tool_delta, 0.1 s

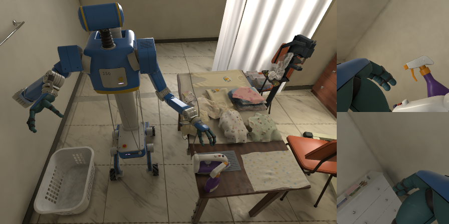R -518 623 525, 56 37 -74, -81 10 -57, 96, tips 15 -12 123, 21 106 124, 4 106 125. L 225 915 610, 25 62 -74, -50 74 45, 64, tips 15 -7 124, 21 -86 125, 4 -86 125. Base. Camera 1837, 0 73 69, 100 0 0

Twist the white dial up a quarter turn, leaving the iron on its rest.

R500500500 L497503496498504480502t500501500i500500500m500499500 B500500500
